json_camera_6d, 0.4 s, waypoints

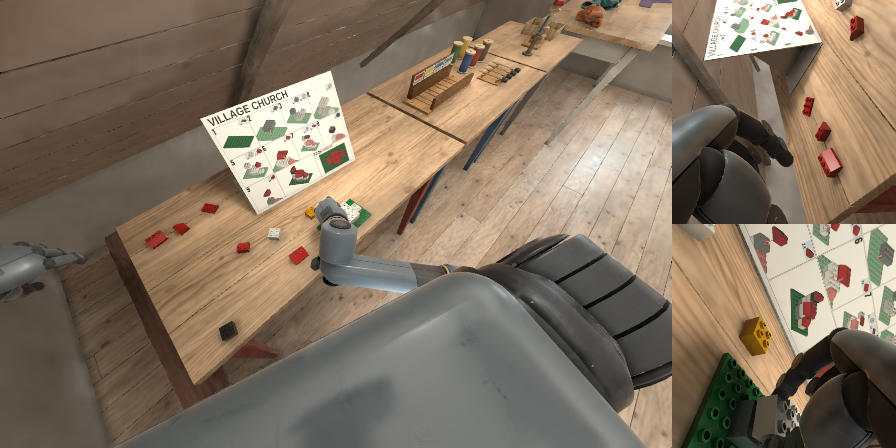R 2 -14 666, 37 10 92, -59 -74 32, 13, tips 14 25 123, 25 64 124, 6 44 64, -14 43 56. L -550 93 440, -39 16 91, -60 71 -38, 37, tips 17 -10 124, 27 -83 125, 6 -44 75, -13 -40 67. Camera 603, 0 -54 -84
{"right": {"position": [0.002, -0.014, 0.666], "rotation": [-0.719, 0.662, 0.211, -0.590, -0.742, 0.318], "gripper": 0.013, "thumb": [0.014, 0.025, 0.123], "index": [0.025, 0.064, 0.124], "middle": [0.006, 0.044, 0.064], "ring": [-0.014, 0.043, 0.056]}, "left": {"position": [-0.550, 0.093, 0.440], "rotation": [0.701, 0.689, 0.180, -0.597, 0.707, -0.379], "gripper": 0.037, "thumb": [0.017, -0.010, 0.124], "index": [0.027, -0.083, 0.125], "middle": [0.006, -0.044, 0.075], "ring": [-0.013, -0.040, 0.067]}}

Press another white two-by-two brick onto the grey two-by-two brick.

{"right": {"position": [0.004, -0.007, 0.677], "rotation": [-0.716, 0.666, 0.209, -0.590, -0.737, 0.329], "gripper": 0.000, "thumb": [0.020, 0.059, 0.110], "index": [0.022, 0.030, 0.107], "middle": [0.006, 0.045, 0.064], "ring": [-0.013, 0.043, 0.056]}, "left": {"position": [-0.550, 0.092, 0.441], "rotation": [0.701, 0.690, 0.179, -0.597, 0.706, -0.380], "gripper": 0.037, "thumb": [0.017, -0.010, 0.124], "index": [0.027, -0.083, 0.125], "middle": [0.006, -0.044, 0.074], "ring": [-0.013, -0.040, 0.067]}}
